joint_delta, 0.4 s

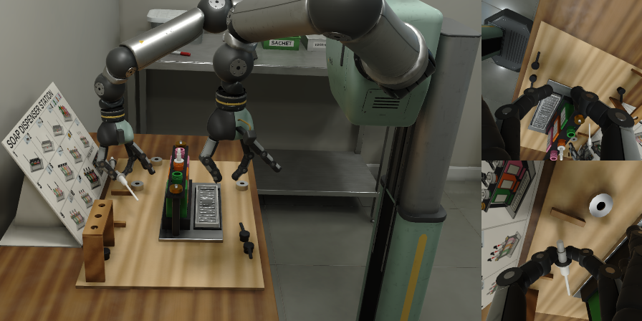R joints 93 -2 -130 44 -58 37 -62, 663 -55 86, -7 11 -99, -89 -45 1, 5, tips 0 -12 144, 23 83 143, 0 11 146, -23 83 143. L joints 133 51 -128 135 -71 17 7, 396 252 251, 0 0 -100, 94 33 0, 21, tips 0 20 145, 23 -102 129, 0 -19 147, -23 -103 129. Torso joints 837. Base. Camera 455 1258 764, -8 -90 -43, -100 6 6

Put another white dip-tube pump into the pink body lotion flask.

R580525534542427549526495t500510496i500495502m500482492r500498500 L500500500500500500500501t500500500i500500500m500500500r500500500 B500500500
